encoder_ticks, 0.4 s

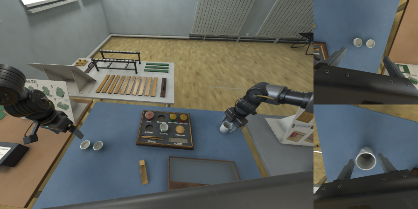R joints 82 65 -109 95 -64 -6 17, 441 -499 59, 1 0 -100, -98 -21 -1, 71. L joints 122 53 -131 131 -67 4 144, 400 359 223, 0 0 -100, 31 95 0, 110. Torso joints 801. Base. Camera 127 -9 693, 65 -7 -76, -11 -99 0
2976,2790,811,3134,1325,1981,2243,71,3433,2652,553,3536,1291,2097,3683,110,801,0,0,2048

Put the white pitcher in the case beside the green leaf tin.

2976,2790,811,3133,1325,1981,2242,49,3433,2652,553,3535,1291,2097,3683,110,801,0,0,2048
